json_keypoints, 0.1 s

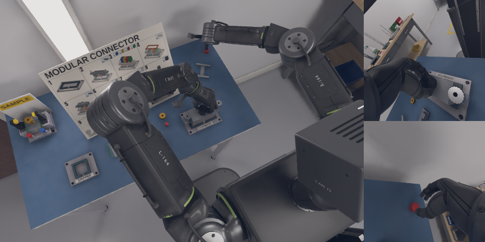R 690 -186 894, 0 0 -100, 73 -69 0, 29, tips 13 19 105, 20 60 106, 6 60 105, -8 34 55, -18 33 50. L 406 -4 944, 0 0 -100, 61 79 0, 31, tips 12 -17 104, 20 -61 105, 6 -60 106, -9 -36 47, -18 -35 43. Base. Camera 151 245 1711, 30 -19 -94, -44 -90 4
{"right": {"points": [690.1, -186.0, 1014.2, 672.2, -169.0, 894.2, 707.7, -202.4, 894.1], "thumb": [12.6, 18.6, 105.1], "index": [20.1, 60.0, 105.6], "middle": [5.6, 59.8, 105.3], "ring": [-8.3, 34.1, 55.3], "little": [-18.0, 33.0, 50.0]}, "left": {"points": [405.8, -4.1, 1063.8, 421.0, 16.2, 943.8, 390.2, -24.1, 943.8], "thumb": [12.0, -17.3, 104.3], "index": [20.1, -60.9, 105.5], "middle": [5.6, -60.2, 105.5], "ring": [-8.7, -36.1, 46.7], "little": [-18.4, -35.1, 43.0]}, "base": [0.0, 0.0, 0.000]}

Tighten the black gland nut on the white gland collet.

{"right": {"points": [689.4, -186.1, 1014.5, 671.6, -169.2, 894.6, 707.1, -202.5, 894.5], "thumb": [12.7, 18.5, 105.1], "middle": [5.6, 60.2, 105.3], "ring": [-8.3, 34.2, 55.3], "little": [-17.9, 32.9, 50.0]}, "left": {"points": [405.9, -3.9, 1063.4, 414.3, 21.4, 943.5, 396.9, -28.7, 943.4], "thumb": [12.0, -16.1, 104.2], "index": [19.2, -61.2, 105.4], "middle": [5.5, -61.2, 105.5], "ring": [-9.0, -35.4, 47.0], "little": [-18.0, -35.1, 43.1]}, "base": [0.1, -0.1, 0.000]}
